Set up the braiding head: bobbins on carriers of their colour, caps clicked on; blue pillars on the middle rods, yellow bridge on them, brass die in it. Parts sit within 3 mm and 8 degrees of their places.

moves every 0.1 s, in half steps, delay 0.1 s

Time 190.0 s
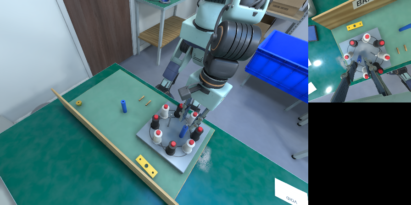C553 R536602306493600493431500573032e555470370

R432442536
R414474544
R409502548
R407518549
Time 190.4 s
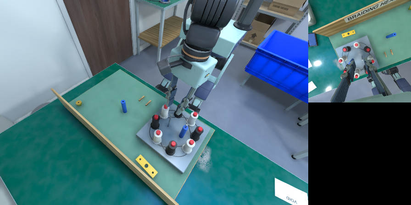C553 R519595314494600493431500573032e549467379

R407522551
R407522551
R407522549
R407522549
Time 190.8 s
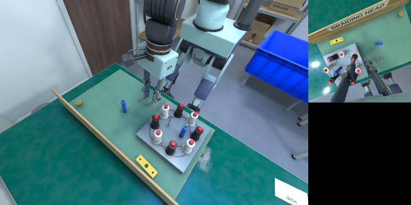C553 R501599324494600493431501573032e542468381

R409522548501502502500
R411528548
R414540546
R434552535
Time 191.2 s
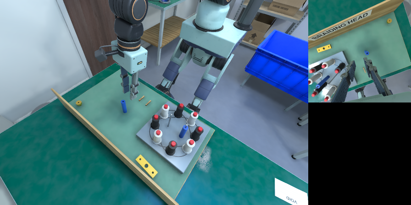C553 R480606335494600494432500573032e527474384

R464558519
R487552506
R496538501
R500520500
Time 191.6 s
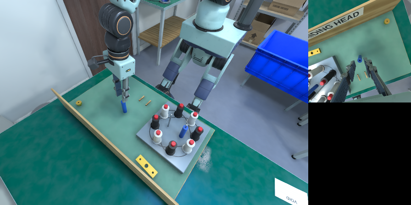C553 R475616338494600494432500573032e521480382

hold
hold
hold
R500510500
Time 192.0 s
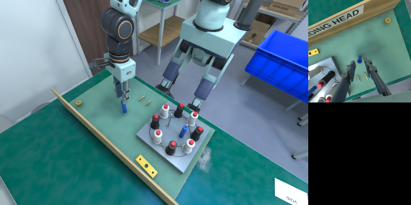C553 R475618338493600494432500573032e521481381

R500524500
R500538500
R500546500
R500542500
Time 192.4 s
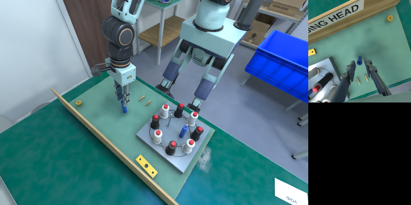C553 R475624338493600494432500573032e519484379

R502534499
R502522499
R500514500
R500506500
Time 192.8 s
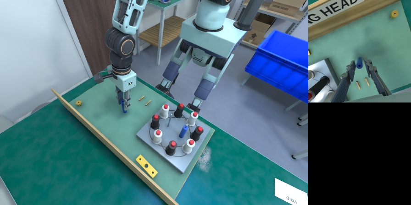C553 R475630338493600494432500573032e516488376

hold
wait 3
R500500500500500500468
hold
hold
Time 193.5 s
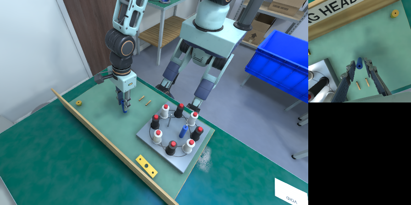C553 R475631338493600494432500573032e516489376

hold
hold
hold
R502490499
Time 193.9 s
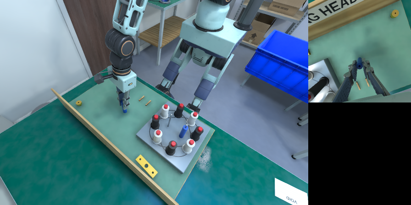C553 R475631338493600494432500573018e516489376

R504472499
R516450492500498500500
R540432480500494500500
R564426470500490500500
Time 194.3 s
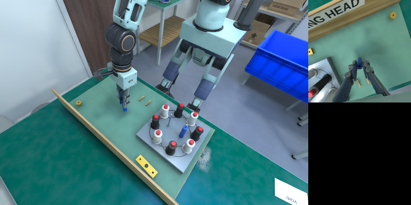C553 R477625337493600493431500573018e519485378

R579434464500488500500
R586442462501486497500
R588442459501486497500
R588442459501486497500
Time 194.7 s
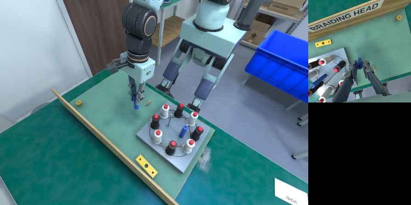C553 R495609329494600493424500565018e535472380

R588442459500486500500
R588442459500488500500
R588442459499488498500
R577456465501488497500
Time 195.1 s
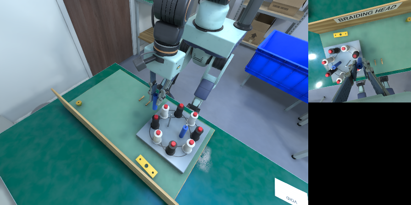C553 R511598321494599492419500559018e545466382

R559484474501490497500
R536506481500494500500
R514518493
R502518499
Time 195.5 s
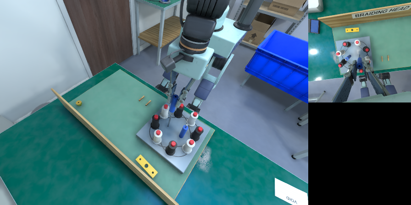C553 R525594315495600492415500553018e550465381

R498514501
R500508500
hold
R500500500
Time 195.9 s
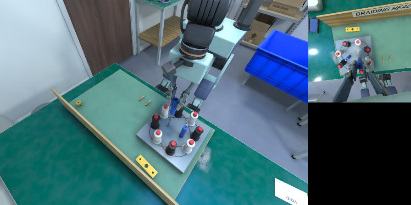C553 R525596315495600492415500553018e550466380

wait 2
R500506500498500501500
R500514500
R500518500
R500522500
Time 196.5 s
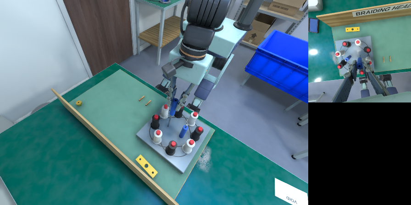C553 R525597315495599491415500553018e550466380

R500536500
R500554500
R500570500
R500576500
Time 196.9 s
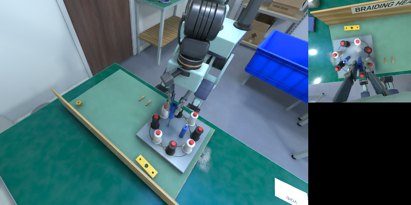C553 R525605315495599491415500553018e548469375

R500570500498500501500
R500558500
R500540500
R500524500
